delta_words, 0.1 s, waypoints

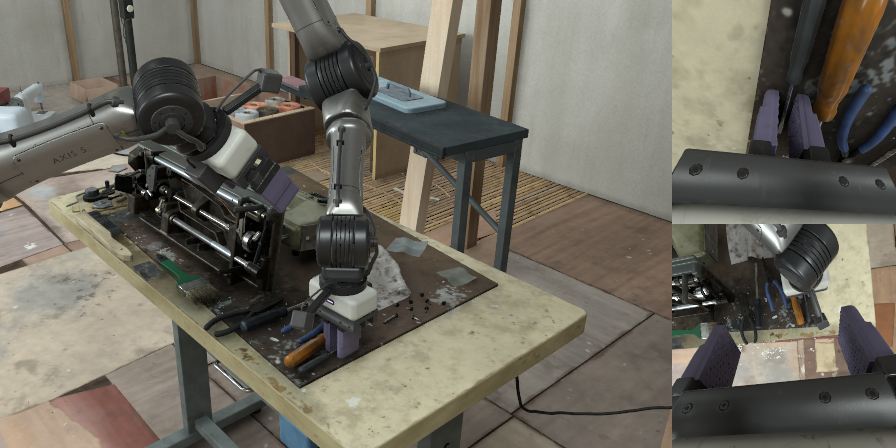R -97 340 837, 49 74 45, 68 0 -73, 94. L 15 622 891, 0 100 0, -70 0 71, 14. Camera 640, 0 43 90, 100 -1 0

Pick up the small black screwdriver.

R right 0 close 40 L right 0 tipaway 0 close 14
